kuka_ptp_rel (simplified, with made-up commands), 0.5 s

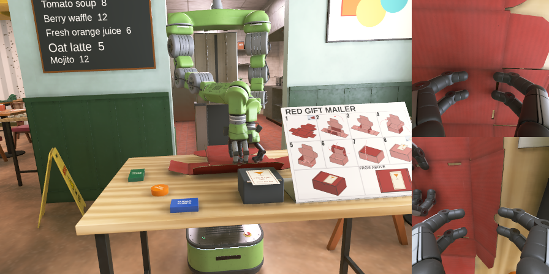R joints -22 18 51 20 40 -115 61, 548 2 58, -8 0 -100, 100 -1 -8, 53, tips 19 -32 131, 18 37 133, -18 37 133, -18 -32 131. L joints -21 -23 50 71 41 -121 -29, 409 74 0, 1 0 -100, 1 100 0, 40, tips 18 28 131, 18 -28 130, -18 -28 131, -18 28 131. Torso joints 727. Base. Camera 1500 -174 368, -97 6 -22, 7 100 -4

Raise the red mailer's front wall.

R: PTP_REL {A1 1.71, A2 14.27, A3 -15.15, A4 -3.76, A5 -3.32, A6 6.51, A7 -4.79}
R: GRIP(40.6)
R: SET_index({index_x 0.0, index_y -4.2, index_z -2.7})
R: SET_middle({middle_x 0.0, middle_y -4.2, middle_z -3.2})
L: PTP_REL {A1 -0.05, A2 0.08, A3 -0.04, A4 -0.08, A5 -0.03, A6 0.03, A7 0.03}
L: GRIP(56.3)
L: SET_ring({ring_x 0.0, ring_y -0.3, ring_z -0.9})
